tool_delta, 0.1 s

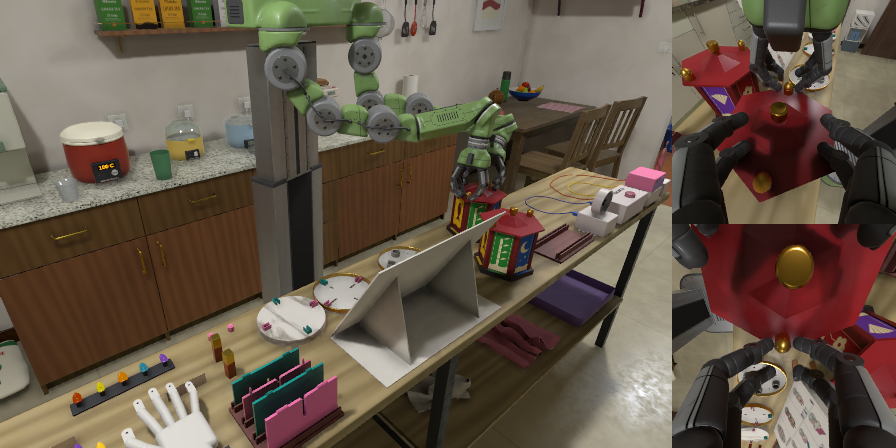R 413 537 1239, -11 98 -14, 80 0 -60, 21, tips 18 -18 146, 18 18 146, -18 18 146, -18 -18 146. L 482 529 1333, -44 57 -69, -84 0 54, 80, tips 19 48 147, 18 -48 146, -18 -48 146, -18 49 146. Base. Camera 709, 0 46 89, 100 0 0

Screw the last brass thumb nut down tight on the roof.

R501499501501500503493t500504500i500496500m500496500r500504500 L497501503500500500500t500500500i500499500m500502500r500497500 B500500500
